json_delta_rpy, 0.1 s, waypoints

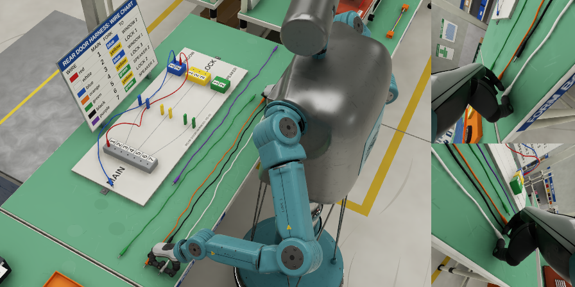R 247 -266 1, 0 -36 -93, 99 -10 4, 6, tips 18 32 106, 18 62 108, 6 44 74. L 246 532 2, 6 36 -93, -100 4 -5, 6, tips 18 -32 106, 18 -62 107, 7 -44 74. Base. Camera -252 1070 1443, 32 -56 -77, -87 -49 -1

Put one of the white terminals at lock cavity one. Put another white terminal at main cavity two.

{"right": {"position": {"x": 0.0, "y": 0.0, "z": -5.0}, "rotation": {"roll": 0.0, "pitch": -0.1, "yaw": 0.1}, "grip": 0.00, "thumb": {"thumb_x": -1.0, "thumb_y": 5.0, "thumb_z": 0.0}, "index": {"index_x": 0.0, "index_y": -5.0, "index_z": 0.0}, "middle": {"middle_x": -0.2, "middle_y": -0.6, "middle_z": -0.5}}, "left": {"position": {"x": -0.4, "y": -1.4, "z": -6.0}, "rotation": {"roll": -0.1, "pitch": 0.0, "yaw": -0.2}, "grip": 0.01, "thumb": {"thumb_x": 0.0, "thumb_y": -5.0, "thumb_z": 0.0}, "index": {"index_x": 0.0, "index_y": 4.0, "index_z": 0.0}, "middle": {"middle_x": 0.0, "middle_y": 0.9, "middle_z": -0.5}}, "base": {"forward": -0.6, "left": 0.1, "turn_left": 0.0}}
